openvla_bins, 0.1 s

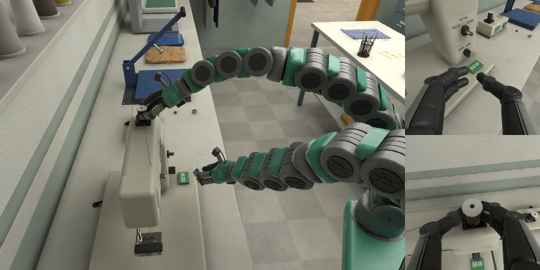R -185 -71 943, -82 46 34, -2 -61 79, 23, tips 0 -21 145, 12 19 147, -12 20 146. L 0 123 1000, -62 10 78, 67 -45 59, 13, tips 0 16 146, 12 -14 146, -12 -14 146. Camera 870, 1 -79 -61

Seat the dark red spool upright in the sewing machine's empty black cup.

128 128 128 128 128 128 17 128 125 130 128 130 129 128 130 129 126 128 131 128 128 128 28 128 128 128 128 128 128 128 128 128
